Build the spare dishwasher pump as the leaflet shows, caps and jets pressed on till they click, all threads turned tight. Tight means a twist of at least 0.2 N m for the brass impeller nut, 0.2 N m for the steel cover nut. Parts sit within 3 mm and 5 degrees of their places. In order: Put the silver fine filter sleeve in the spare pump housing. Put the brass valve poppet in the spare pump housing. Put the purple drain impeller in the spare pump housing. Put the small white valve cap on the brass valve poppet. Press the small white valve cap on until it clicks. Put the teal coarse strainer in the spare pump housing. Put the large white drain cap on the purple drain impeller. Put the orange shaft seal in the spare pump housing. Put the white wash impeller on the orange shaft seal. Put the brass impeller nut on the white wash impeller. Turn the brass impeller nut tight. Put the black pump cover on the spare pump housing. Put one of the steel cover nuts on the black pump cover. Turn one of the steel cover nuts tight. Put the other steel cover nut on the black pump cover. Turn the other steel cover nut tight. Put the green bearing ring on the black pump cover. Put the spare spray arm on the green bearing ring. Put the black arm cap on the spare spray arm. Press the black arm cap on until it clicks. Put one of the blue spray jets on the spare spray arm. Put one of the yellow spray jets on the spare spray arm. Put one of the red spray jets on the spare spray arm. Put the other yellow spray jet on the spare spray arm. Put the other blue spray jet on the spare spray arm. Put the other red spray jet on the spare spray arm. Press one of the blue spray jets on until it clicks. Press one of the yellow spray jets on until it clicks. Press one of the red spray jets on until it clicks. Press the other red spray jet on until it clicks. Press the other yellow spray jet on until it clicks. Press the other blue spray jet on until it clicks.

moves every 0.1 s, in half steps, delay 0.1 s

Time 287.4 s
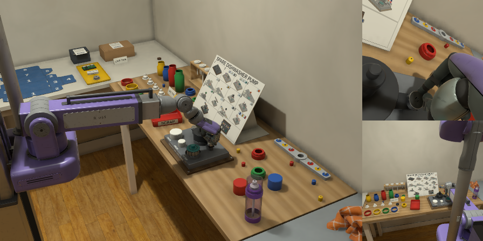C530 R520735605500600500600500496000t503548613i516568623m506533573r491530574l483531564e467683596

R489506512t516460509i499503500m500501506l500501505
Rt517472504m500501503r500500501
Rt503501501i500498500m500501503
Rt497512500m500501503
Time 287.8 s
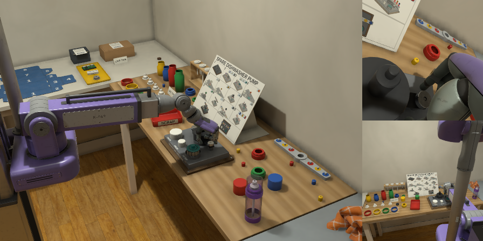C530 R518736608500600500600500496032t520507622i515574623m506535581r491531578l482532569e466683597

Rt495514500m500501503
Rt497508499m500501503l500500501
hold
Rm500501502
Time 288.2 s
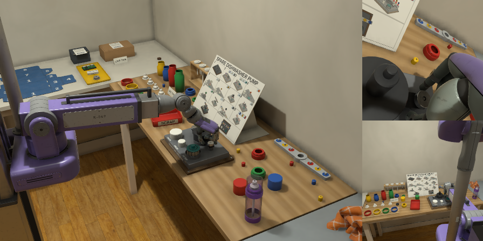C530 R518736607500600500600500496018t515522622i515573623m506536585r491531578l482532570e467683597

hold
Rm500500501
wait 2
R500486498500496500500
R501472496500490500500t500499500i500501500
R499474496502476500500
